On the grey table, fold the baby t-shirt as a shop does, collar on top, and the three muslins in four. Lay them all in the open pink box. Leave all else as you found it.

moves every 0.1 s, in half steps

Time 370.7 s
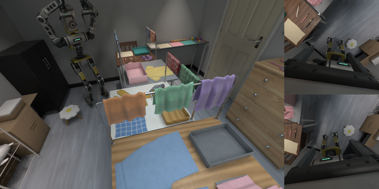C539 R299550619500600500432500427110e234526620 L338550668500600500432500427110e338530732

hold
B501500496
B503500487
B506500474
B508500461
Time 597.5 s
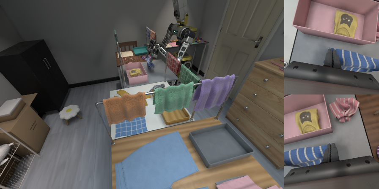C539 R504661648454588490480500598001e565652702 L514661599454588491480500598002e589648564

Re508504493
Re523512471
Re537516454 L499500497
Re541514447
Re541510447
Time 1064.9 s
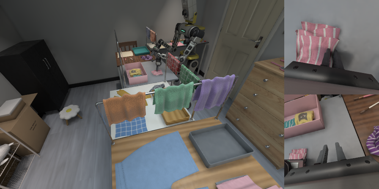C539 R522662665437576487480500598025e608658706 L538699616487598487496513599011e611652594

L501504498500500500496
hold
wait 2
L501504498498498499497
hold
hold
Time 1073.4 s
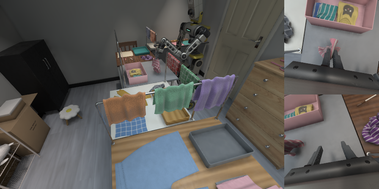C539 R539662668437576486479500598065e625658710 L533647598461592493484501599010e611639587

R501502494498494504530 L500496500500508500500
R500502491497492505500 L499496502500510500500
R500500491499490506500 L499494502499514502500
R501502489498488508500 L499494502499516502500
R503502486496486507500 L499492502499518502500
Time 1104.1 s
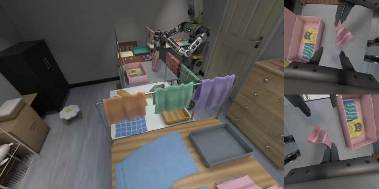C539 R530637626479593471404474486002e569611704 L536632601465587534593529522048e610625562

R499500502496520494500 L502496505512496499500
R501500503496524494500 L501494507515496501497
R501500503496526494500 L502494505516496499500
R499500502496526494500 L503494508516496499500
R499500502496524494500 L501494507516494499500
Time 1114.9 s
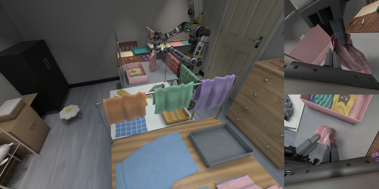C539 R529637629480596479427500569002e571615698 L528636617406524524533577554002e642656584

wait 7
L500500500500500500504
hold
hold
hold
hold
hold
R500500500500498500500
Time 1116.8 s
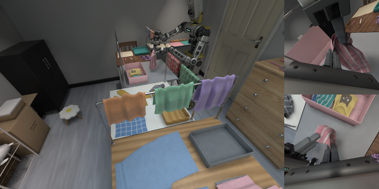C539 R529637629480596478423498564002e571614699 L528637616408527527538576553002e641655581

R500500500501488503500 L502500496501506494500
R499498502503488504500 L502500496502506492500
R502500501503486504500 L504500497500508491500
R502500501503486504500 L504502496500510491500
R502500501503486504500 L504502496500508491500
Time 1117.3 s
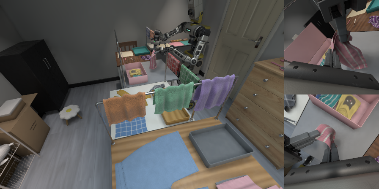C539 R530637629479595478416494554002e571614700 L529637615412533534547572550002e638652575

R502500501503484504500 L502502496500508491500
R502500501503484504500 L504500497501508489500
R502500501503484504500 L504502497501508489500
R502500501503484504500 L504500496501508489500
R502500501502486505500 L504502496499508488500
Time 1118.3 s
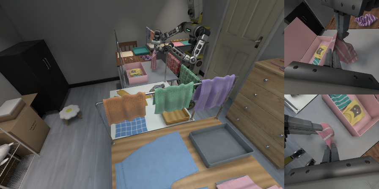C539 R531637629479595476405486526002e570614703 L532637614428551546569559543002e631645566

R505500503503484504500 L506502496498506481500
R505500503502484505500 L508502497498506481500
R505500503502484505500 L508500497498508481500
R505500503503484504500 L511500496499508479500
R505500503501484503500 L511502496497506479500
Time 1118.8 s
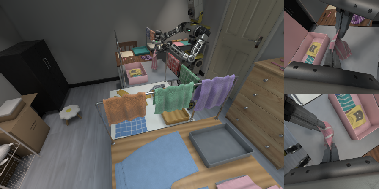C539 R532637629479594474402481510002e570614704 L534637614442564550581545537002e624640564

R504498504501484503500 L510502498497506480500
R506500505503486504500 L510500498496506482500
R509500505502486505500 L511500496495506484500
R509500505502488505500 L513502497496506487500
R508500506502488505500 L514502498495504488500
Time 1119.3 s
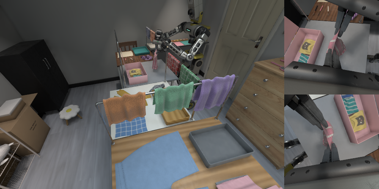C539 R535637630479594472403477497002e570614707 L537637614455573551589534530002e619635563

R509500505502490505500 L514502498494504490500
R511500505502490505500 L514502498495504493500
R512500506500492504500 L517502497493502496500
R514500507500494504500 L519502498492502498500
R521500508502494505500 L523504498491502500500
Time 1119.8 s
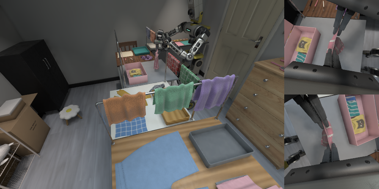C539 R539637631477593471405472488002e571615710 L542637615460578548592531525002e618634562

R525502508502494505500 L528504498488500501500
R529502510502494505500 L531504500487500500500e510506498
R530502511502494505500 L533504501487500500500
R530502511500496504500 L532504503489500499500
R529502510500498504500 L529506501489500499500
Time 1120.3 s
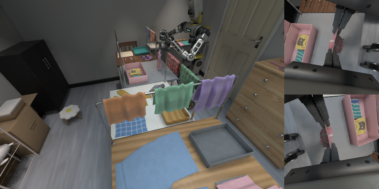C539 R547638632474592470407468483002e572618713 L550638616460583540592534521002e621635561

R525502508500498504500 L525504499489500499500
R522502509500498504500 L522504500491500500500
R519502507 L518504500493498501500
R512500506501500503500 L514504498493498501500
R509500505 L511502496
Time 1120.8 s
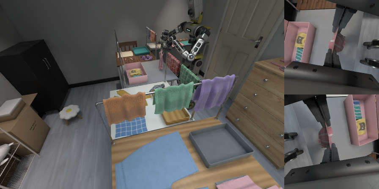C539 R552638634471591469409464481002e573619716 L555639617460585535591536519002e622635561

R504500504 L506502496496500500500
hold
L499500497
hold
hold
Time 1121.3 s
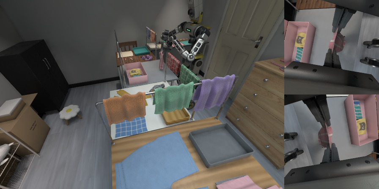C539 R553638634471591469408464481002e573619716 L556639617460585534592536519002e622635560

hold
hold
hold
hold
hold
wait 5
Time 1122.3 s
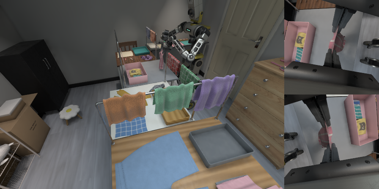C539 R553638634471591469408464481002e573619716 L556639617460585534592536519002e622635560

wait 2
R498500504 L497504496
R496502503 L497506496
R492508503 L496510496
R490512502501500498500 L492514494499498497500
R488516501502502496500 L488518494500498496500
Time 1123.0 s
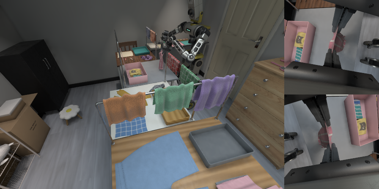C539 R552640633472591469408465481002e574620716 L555641616461585534592535519002e622636561

R484518501502502496500 L483522494
R480520499500500496500 L481524493499500497500
R479524498501500494500 L479526492500500496500
R476524499501502494500 L477524493501500494500
R474522498501502494500 L475524492499498493500
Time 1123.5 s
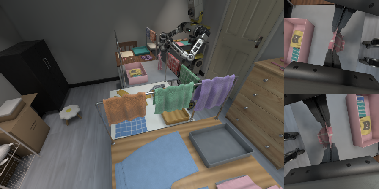C539 R546646632476592470407470481002e574621715 L550647616465587535593530519002e621636562

R474522498 L473524491498498495500
R474520498503500495500 L473524491500500496500
R474522498501500494500 L475524492501500494500
R474522498501502494500 L475524492501498494500
R474522498501502494500 L475524492498498495500
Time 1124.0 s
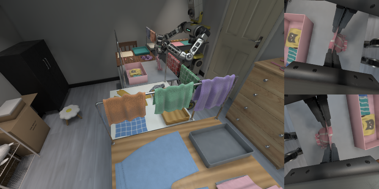C539 R540653631481594471405475480002e574621712 L543653614470588536595525520002e618635564

R474520498501500494500 L475524492498500495500
R474522498501500494500 L475524492501500494500
R472522497504502493500 L473524491501500494500
R472520497504502493500 L473524491499500493500
R474520498501500494500 L475524492499498493500
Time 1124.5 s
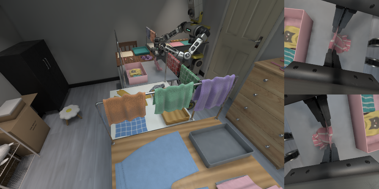C539 R533659630488595473404482480002e573620707 L536659613476590537596518519002e613633568

R474522498501500494500 L475524492501498494500
R474522498501502494500 L475524492501500494500
R472520497501502494500 L475524492500500496500
R472520497501500494500 L475524492498498495500
R474520498504500493500 L475524492499498493500
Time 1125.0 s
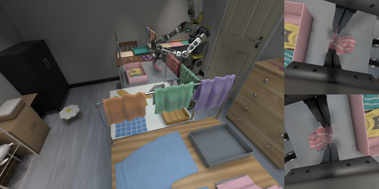C539 R526665628494596473403488480002e573619700 L529665611481591538597512520002e608630572

R474520498504502493500 L475524492499500493500
R474520498501502494500 L475522492501500494500
R479516498500500496500 L479520494500500496500
R482512500502500496500 L483516494499500497500
R487510500502502496500 L488514494499500497500
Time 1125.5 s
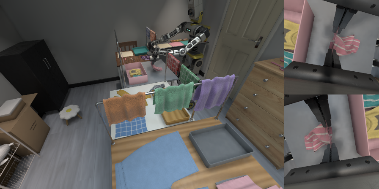C539 R520670627499597475402494479002e572615691 L523670610486591539598506520002e602625577

R490506502 L491510495
R493504501 L496506496498498499500
R496502503500500500500 L497504496
L499504497498500499500
hold
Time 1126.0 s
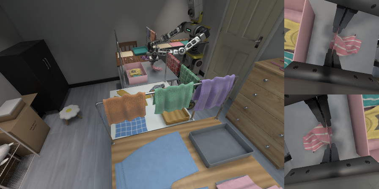C539 R519671627500597475402494480002e573614689 L522671610487591539598505520002e601623578

hold
R496504503 L497506496
R492506503 L495510497
R490512502 L491514495496500503500
R487516503501500503500 L488518496
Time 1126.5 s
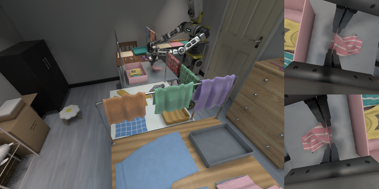C539 R518672627500597475402495480002e573613687 L521673610487591539598506520002e600623580

R487518504500500504500 L488522496498500504500
R487520504499502506500 L488524496499500506500
R487522503499502506500 L490524497497500505500
R489522504499500506500 L490524497497498505500
R491522504499500506500 L490524497496498507500
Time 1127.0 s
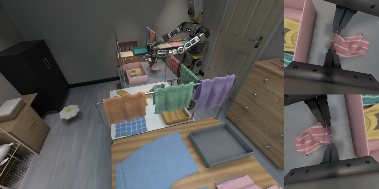C539 R515678627495596474403489479002e574614685 L518678610483591538597510520002e599622582

R491524504499502506500 L493526496497500510500
R492522503500502509500 L495526497497500510500
R494522504500500509500 L495524497496500507500
R496518504499500506500 L495518497496500507500
R496510503500502504500 L497514496
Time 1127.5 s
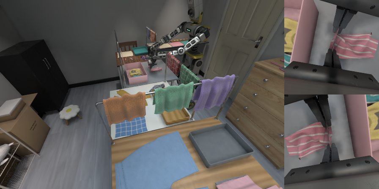C539 R513684627488595473404483480002e575617686 L516684610476590537596518520002e601625583

R497504501
L501504498499500502500
R498500504500500500500 L501504498
hold
hold
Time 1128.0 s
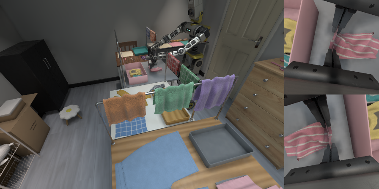C539 R513684627487595473404481480002e575618686 L516685610475590537596519519002e601626583

R501498503 L500498496
R503494504 L502494496
R504486504 L504488497498498499500
R506480505501500498500 L507484499499500497500
R510476507 L511478501499500497500
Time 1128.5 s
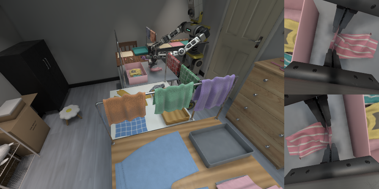C539 R514681627488595473404482480002e575618689 L517682610476590537596518520002e602626581

R514474507 L515476501
R521478508e494504538 L523480503
R527480509 L529484504
R533484510499502502500 L534488504498500504500
R537488512500502504500 L538492506
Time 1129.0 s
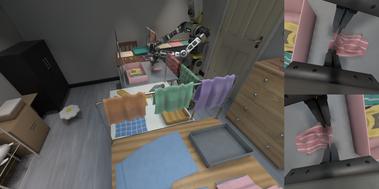C539 R520676629487595472404481480002e574621699 L524676612475590536596519520002e608631576

R538494513500500504500 L539496506498500504500
R537500512500500504500 L538500506499500506500
R537506512499500506500 L538508506498500508500
R537508512499500506500 L538510506496500507500
R537510512499502506500 L536512505496500507500
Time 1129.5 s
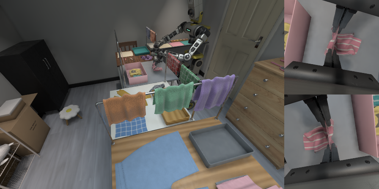C539 R531676631482594471405475480002e577626710 L534676614470589536595525519002e617638570

R535512511498502508500 L536514505498500508500
R533514510498500508500 L536516505498500508500
R532514512498500508500 L535518506498498508500
R532518512498500508500 L533520506497498510500
R532520512500502509500 L531522505497500510500
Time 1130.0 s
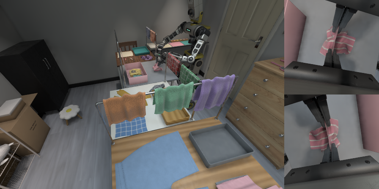C539 R540680634475592469407468480002e582631717 L543680617463586534593532519002e628644567

R530522511500502509500 L531524505496500507500
R529524510499500506500 L529524504496500507500
R526524511499500506500 L527526505496500507500
R522522509499502506500 L523524503499500506500
R519520507500502504500 L520522501499500506500
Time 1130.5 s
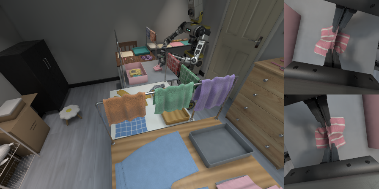C539 R548686636468589468410461481002e587636722 L551686619458584533591538518002e637647566

R512516506500500504500 L515518501
R508512506 L509514500
R504508504 L505508498499498502500
hold
hold
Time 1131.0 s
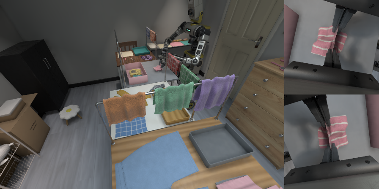C539 R550689636467589468410460481002e588637723 L553689619456583533590540519002e640648566

hold
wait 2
R500504504 L502504496497500501500
R504508504 L504508497
R506510505502502501500 L505510498496498500500
R506512505 L505510498
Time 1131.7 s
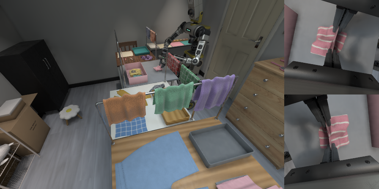C539 R551690637466589469411459481002e589638723 L554690619455584531589541519002e641649566

R506514505 L505510498496498498500
R506514505 L505510498
R506512505502502501500 L505508498497498501500
R506510505 L503506499
L501504498497500501500
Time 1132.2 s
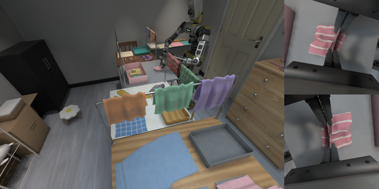C539 R553693637466589469411459482002e590639723 L555692620456585530590540519002e642649567

hold
hold
hold
R499500502503500499522 L499500497500498500522
hold
R500500500
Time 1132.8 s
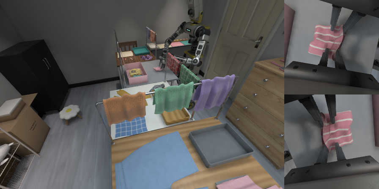C539 R553693637466589470411460481024e590639723 L555693619456585529590540519024e642649567

hold
hold
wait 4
R502500501499500497500 L502500501499500497500
R504502500500500496500 L504500500501500494500
R508504502503500490500 L508502502503502490500
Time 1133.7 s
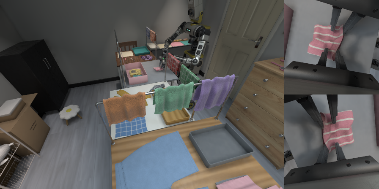C539 R553694638469590470409462481024e590639723 L556693620458586530591537519024e641649567

R513504502503500486500 L513504502503502486500
R519504503502500483500 L519504503502500483500
R525506504504500479500 L524504505503498481500
R530506506504500479500 L530504506504500479500
R535502506505500482500 L533504506505500482500
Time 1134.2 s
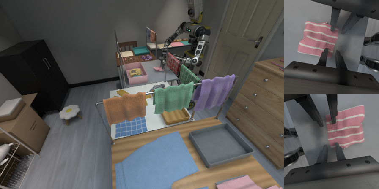C539 R560695639485595474404479480024e589639722 L562694621474591533596521520024e639649567

R532490507505500487500 L533492506502500487500
R525478504502500492500 L529480506502500492500
R513470505 L518472505
R504464504 L506468501
R496462504 L499466497
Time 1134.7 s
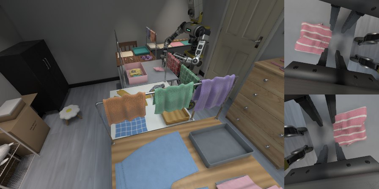C539 R564688640489596475403484480024e589638724 L567687622478592534597516520024e640648565

R490466506 L495466493
R485468508 L489468490
R481470506499500502500 L487474491499500502500
R484480505 L488482494
R489490504499500502500 L491488495
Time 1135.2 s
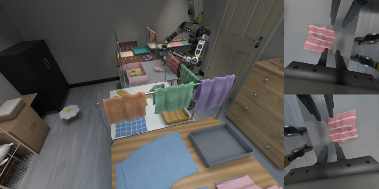C539 R560680642489596474403483480024e586634725 L565680620477591533597517520024e637646564

R493494501
hold
R500500500 L499500502
hold
hold
hold
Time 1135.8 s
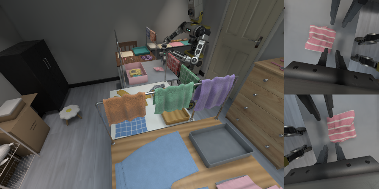C539 R560680642488596474404483480024e586634725 L564680620477591533597517520024e636646564

R501500498500502500500
R500494491496506503500
R497486479489514504500e513518491
R495476470481526506500e528534485
R489466468476538508500e541546481
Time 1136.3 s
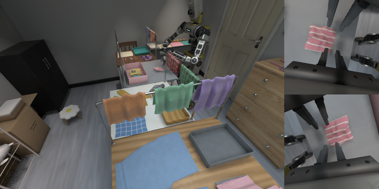C539 R559676637480592467402478497024e589638723 L564680620477591533597517520024e636646564

R480458474471550508500e555552476
R472454488466562505500e567554473
R464456513464574504500e577554472
R457464541466582501500e583550473
R457474568469584500500e587542474
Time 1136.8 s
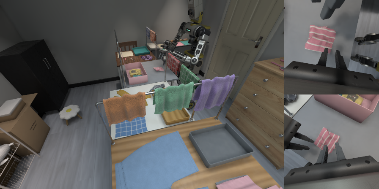C539 R550664641453580462425485564024e608652716 L564680620477591533597517520024e636646564

R464486589474582498500e586534476
R475498602479578496500e580526480
R486506598486566497500e566518484
R493508580492552498500e551510488
R498506553496534500500e531506491
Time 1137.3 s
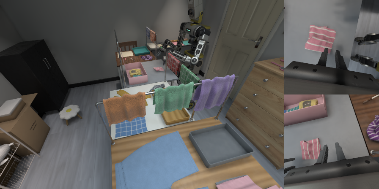C539 R545664665438577485477500597024e628659712 L564680620477591533597517520024e636646564

R501502525498514499500e515502496
hold
R498500499502500501500
hold
R501500498500500500500
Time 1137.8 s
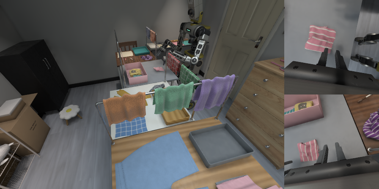C539 R545665667437577487480500598024e629659711 L564680620477591533597517520024e636646564

B505500500
R500500500 B518500500
B534500500
L495504497500500500500 B545500500
L496502498 B549500500
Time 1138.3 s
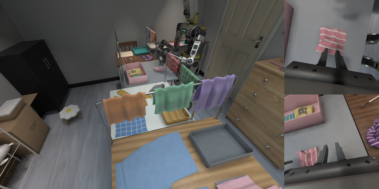C539 R529665664437577487480500598024e617659708 L549680616477591533596517520024e624646561

B544500499
B532500499
B516500500
hold
hold
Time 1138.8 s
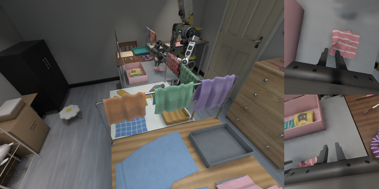C539 R518665661437577487480500598024e602659705 L537680614477591533597517520024e609646558

hold
hold
hold
hold
L499502502499500497522
L499504506496498494500
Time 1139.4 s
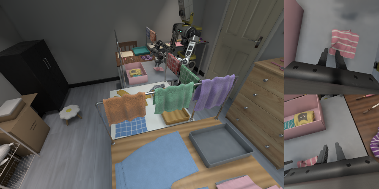C539 R518665661437577487480500598024e603659705 L538680614478592533597516520029e609646558

L498504513494496490500
L497506514491496487500
L496508516490496484500
L496508516489496481500
L498508517491496482500
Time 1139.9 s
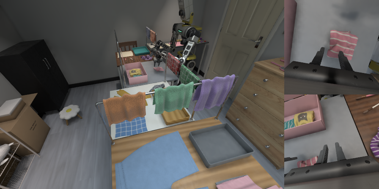C539 R518665661437577487480500598024e603659705 L537682618489596525597505523046e601645565

L498508517490496484500
L498508517490496484500
L496506516490496484500
L498506513493496487500
L498504508496498494500
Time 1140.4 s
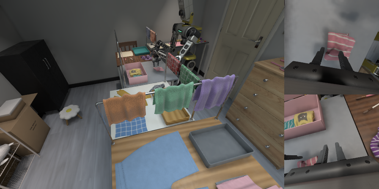C539 R518665661437577487480500598024e603659705 L536684622503599517596492527046e593643573

L499502502497500496500
L500500500
hold
hold
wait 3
L502500501
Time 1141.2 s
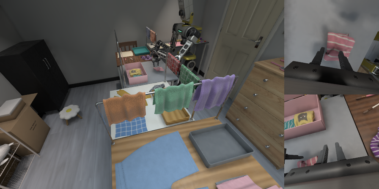C539 R518665661437577487480500598024e603659705 L536684623505599516596491527046e592643574

hold
hold
hold
L500504500
L500508500
L500514500500498500500
